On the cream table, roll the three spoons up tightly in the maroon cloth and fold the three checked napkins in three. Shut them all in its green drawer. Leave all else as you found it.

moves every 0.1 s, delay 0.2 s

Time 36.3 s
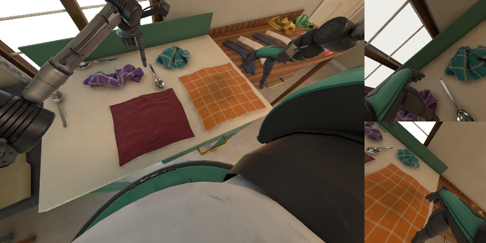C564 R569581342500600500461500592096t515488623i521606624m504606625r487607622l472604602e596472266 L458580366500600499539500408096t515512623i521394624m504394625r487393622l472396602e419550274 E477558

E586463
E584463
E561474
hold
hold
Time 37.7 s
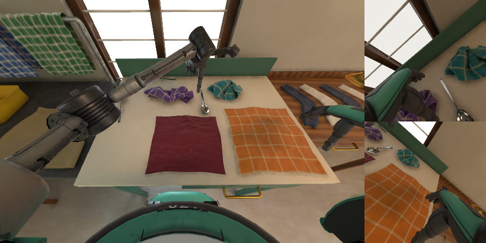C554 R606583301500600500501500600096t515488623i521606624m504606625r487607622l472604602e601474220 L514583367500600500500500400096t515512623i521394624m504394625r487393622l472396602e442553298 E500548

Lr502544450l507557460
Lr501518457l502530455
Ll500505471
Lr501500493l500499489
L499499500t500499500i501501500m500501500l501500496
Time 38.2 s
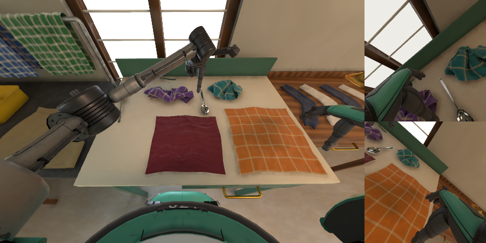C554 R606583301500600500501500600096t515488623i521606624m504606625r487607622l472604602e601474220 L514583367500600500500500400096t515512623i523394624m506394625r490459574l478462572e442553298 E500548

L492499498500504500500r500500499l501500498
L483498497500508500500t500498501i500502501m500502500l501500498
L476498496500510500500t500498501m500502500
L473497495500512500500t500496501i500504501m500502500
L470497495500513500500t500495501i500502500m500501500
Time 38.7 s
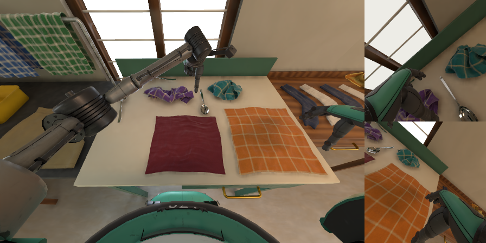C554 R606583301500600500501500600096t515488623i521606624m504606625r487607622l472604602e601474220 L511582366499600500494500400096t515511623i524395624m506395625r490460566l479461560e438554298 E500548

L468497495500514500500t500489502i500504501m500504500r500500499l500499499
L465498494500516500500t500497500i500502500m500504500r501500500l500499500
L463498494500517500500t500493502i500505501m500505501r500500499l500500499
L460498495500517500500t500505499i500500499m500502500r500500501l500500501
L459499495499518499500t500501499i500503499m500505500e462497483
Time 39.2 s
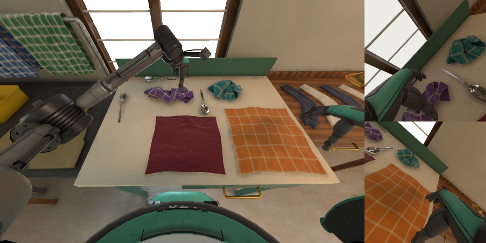C554 R606583301500600500501500600096t515488623i521606624m504606625r487607622l472604602e601474220 L495581364499600500471500404087t515502625i524401626m506399625r490460566l479461559e421556294 E500548

L457499495499519500500
L456499495499519500500t500497499i500505500m500505500
L455499495500519500500t500496500i500506500m500505500
L455500496500519500500t500493500i500506500m500505500
L455502496500520500500t500495500i500506500m500505500
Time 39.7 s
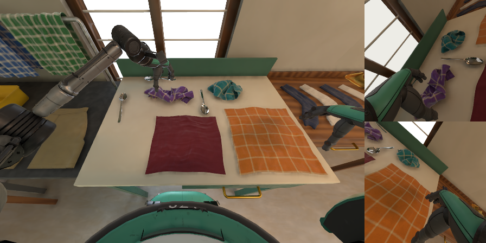C554 R606583301500600500501500600096t515488623i521606624m504606625r487607622l472604602e601474220 L474580361500600500442500418082t515503624i524405625m506405625r490460566l478461560e402555285 E500548

L455504497499520500500t500494500i500506500m500505500
L455507497500519500500t500495500i500506500m500505500
L456510497500519500500t500494500i500506500m500505500
L458513498500518500500i500505500m500505500
L459514498500518501500t500494500i500505500m500505500
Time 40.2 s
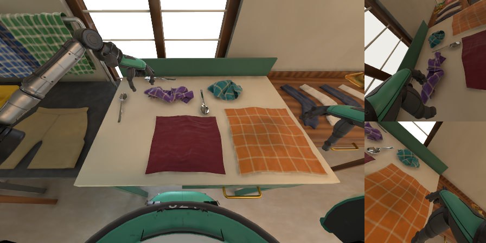C554 R606583301500600500501500600096t515488623i521606624m504606625r487607622l472604602e601474220 L452582359500600500418500442065t515494624i523415625m506413625r490460566l478461560e391554277 E500548

L462515499500517501500i500505500m500505500
L464516499500515501500t500494500i500505500m500505500
L466515499500514500500i500504500m500505500
L468514499500513500500t500496500i500504500m500505500
L472513499500512500500t500496500i500504500m500505500
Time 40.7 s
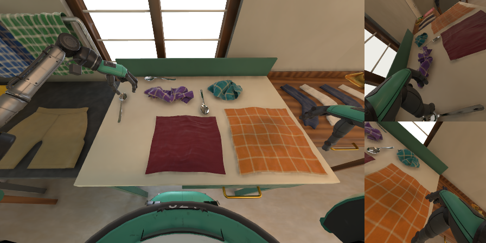C554 R606583301500600500501500600096t515488623i521606624m504606625r487607622l472604602e601474220 L433588358500600500406500467051t515487624i523423625m506420625r490460566l478461560e389554274 E500548

L476512500500511501500t500496500
L485508500500507501500t500496500i500501500
Lt500493499i500503500m500504499r500500499l501500499
Lt500499500i501500500m500501500l501500500
Lt500499500i500499500
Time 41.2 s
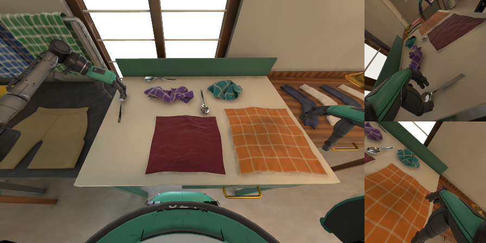C554 R606583301500600500501500600096t515488623i521606624m504606625r487607622l472604602e601474220 L419595358501600500401501487038t515481624i523428625m506427625r490460566l478461560e391553277 E500548

Li500499500
L501502498t500496500i500502500m500502500
L502505496t500499500i500501500
L503509494t500496499i500501500e495501495
L504510493t501489497i499505499m500506498r500500498l500500498
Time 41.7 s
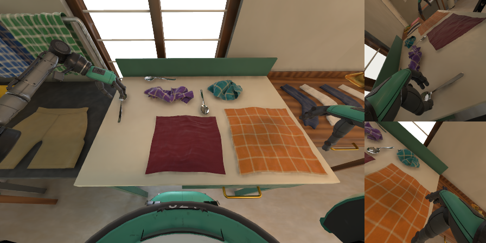C554 R606583301500600500501500600096t515488623i521606624m504606625r487607622l472604602e601474220 L418596358500600500401500488033t515477624i524429625m506429625r490460566l479461560e391554276 E500548

L504511493t500501500i500501500m501500500r500500501l500501500
L504511493499501500500t500493499i500504499m500504499r500500499l500500499
L504509493t499505502i500499501m500499501r500500501l500500501
L503508494t500498500i500501500m500502500
L502505497t501487497i499507499m500507498r500499498l500500499
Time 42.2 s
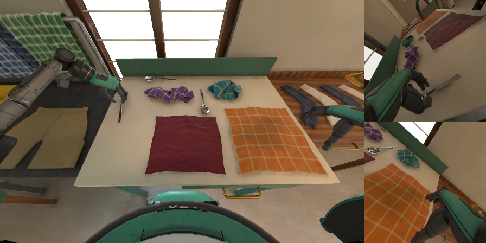C554 R606583301500600500501500600096t515488623i521606624m504606625r487607622l472604602e601474220 L420601355500600500401500489024t515472623i524432625m506433625r490460566l479461559e389555273 E500548

Lt500501500i500501500m500500501r500500501l500500501
Lm500498501r500500501
Lt499509502l500500501
hold
L500500499
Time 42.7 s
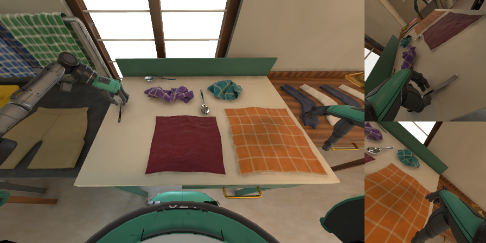C554 R606583301500600500501500600096t515488623i521606624m504606625r487607622l472604602e601474220 L421603353500600499401500489015t516466623i523436625m506437625r490460565l479461559e389556272 E500548

L500501499
L499502500
L500502500
L500502500
L500502500
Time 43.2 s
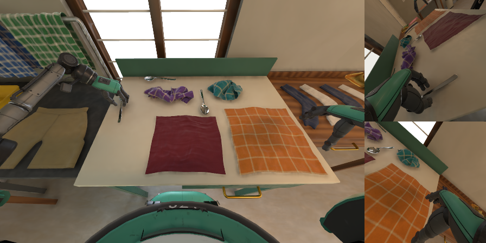C554 R606583301500600500501500600096t515488623i521606624m504606625r487607622l472604602e601474220 L421604353500600499401500489024t515473624i523434625m506434625r490460566l478461560e389556272 E500548

L500503500
hold
L500502499
L500502500
L500502500
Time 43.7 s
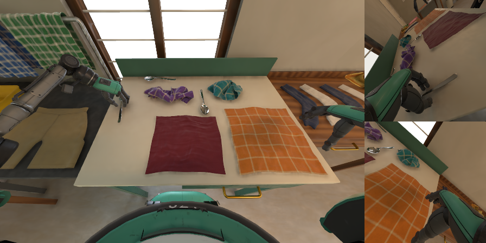C554 R606583301500600500501500600096t515488623i521606624m504606625r487607622l472604602e601474220 L421605353500600499401500489024t515473624i523434625m506434625r490460566l478461560e389557272 E500548

L500502500
L500502500
L500502500
L500502500
hold
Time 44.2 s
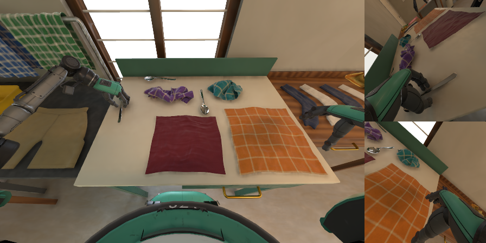C554 R606583301500600500501500600096t515488623i521606624m504606625r487607622l472604602e601474220 L421606353500600499401500489024t515473624i523434625m506434625r490460566l478461560e389557272 E500548

L500502500
L500500500
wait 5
L500499500t500496500i500503500m500504500
Lt500495500i500504500m500505500
Lt500495500i500504500m500505500
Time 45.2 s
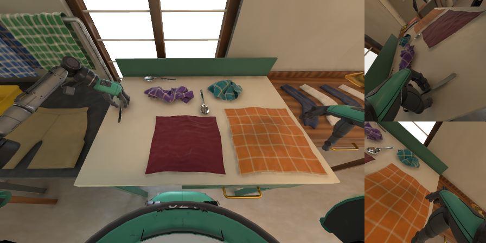C554 R606583301500600500501500600096t515488623i521606624m504606625r487607622l472604602e601474220 L421606353500600499401500489024t515473624i523434625m506434625r490460566l478461560e389557272 E500548

Lt500496500i500504500m500505500
Lt500496500i500504500m500505500
Lt500496500i500504500m500505500
Lt500496500i500505500m500505500
Lt500496500i500505500m500505500
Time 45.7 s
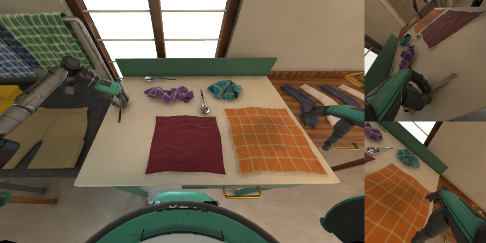C554 R606583301500600500501500600096t515488623i521606624m504606625r487607622l472604602e601474220 L421606353500600499401500489010t515466624i523440625m506442625r490460566l478461560e389557272 E500548

Lt500496500i500505500m500505500
Lt500496500i500505500
Lt501493498i499503499m500503498r500500499l501500499
Lt501488495i499505497m499505496r500500497l501500497
L500499500t501493497i499502498m500502498
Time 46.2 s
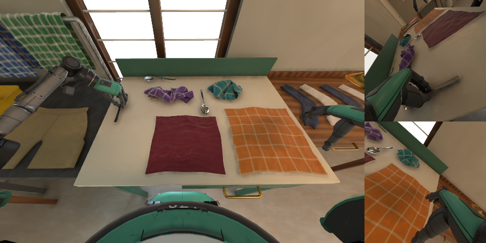C554 R606583301500600500501500600096t515488623i521606624m504606625r487607622l472604602e601474220 L421606353500600499401500489000t515461625i524446626m506448626r490460566l478461560e389557272 E500548

L500497499t500493498i499504499m500504499r500500497l501500497
L501494499r500500497l501500497
L501492498r500500497
L502490498t501493497r500500497l500500498
L502490498t501492497i500504498m499505498r500500497l500500498
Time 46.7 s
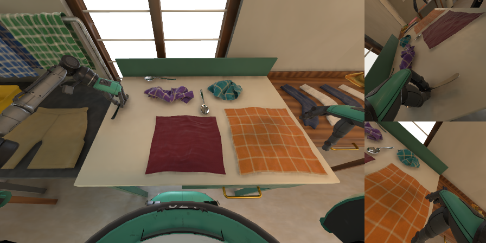C554 R606583301500600500501500600096t515488623i521606624m504606625r487607622l472604602e601474220 L421605353500600499401500489000t516458624i523448625m506450625r490460562l479461555e389557272 E500548

L502489498t501491497l500500498
L502489498r500499498l500499498
L502488498i499504499
L502489498t500493498i499503499m500503498r499499499
L501490498r499499499l500499499
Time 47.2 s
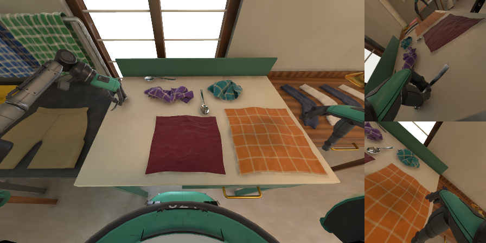C554 R606583301500600500501500600096t515488623i521606624m504606625r487607622l472604602e601474220 L422600352500600499401500489000t516457623i524448625m506451625r491460558l479460552e388556271 E500548

L501491499i499504499
L501492499r500499499l500499499
Lr500499499
Lt500492497r500498499
hold
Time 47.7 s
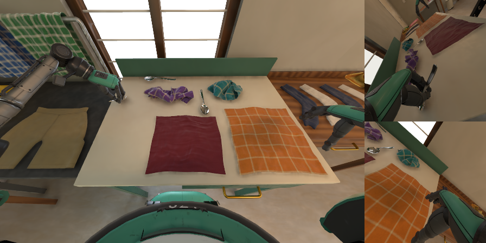C554 R606583301500600500501500600096t515488623i521606624m504606625r487607622l472604602e601474220 L423595351500600500401500489000t516457624i524449625m506450625r490458557l478459551e387554271 E500548

hold
L500503501
L499506501m500505498
L499509501m500504498
L498510501
L498512502
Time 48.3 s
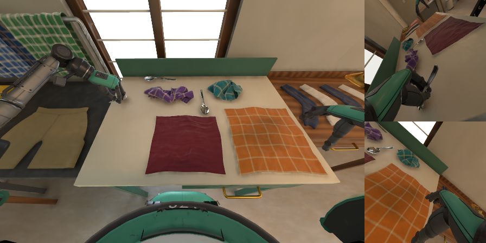C554 R606583301500600500501500600096t515488623i521606624m504606625r487607622l472604602e601474220 L423596351500600499401500489000t516457624i524449625m506450625r490457556l478458551e387555271 E500548

L498513502
L498512502i499504498
L498511502t500491497i499505498
L499509502
L499508501t501490496
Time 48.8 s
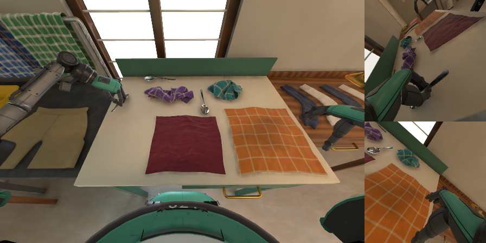C554 R606583301500600500501500600096t515488623i521606624m504606625r487607622l472604602e601474220 L422602352500600499401500489000t516457624i524449625m506451625r490457556l478458551e388556272 E500548

Li498505498m499505497
hold
Lt501489496
Li498506498
hold
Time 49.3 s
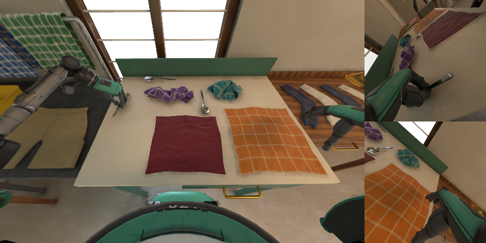C554 R606583301500600500501500600096t515488623i521606624m504606625r487607622l472604602e601474220 L421606353500600499401500489000t516456624i524449625m506451624r490457556l478458551e389557272 E500548

Lt500496498i499500499m500499499r500501502l500501501
L500500500t500509500i501490500m501488501r500501504l501502506
Lt499518501i502484501m500485501r500503507l501502505
Lt499518501i501487500m500484501r500502507
Li500491500m500490500r500501505l500500502
Lt500505500r500500502l500500502
Lr500500502
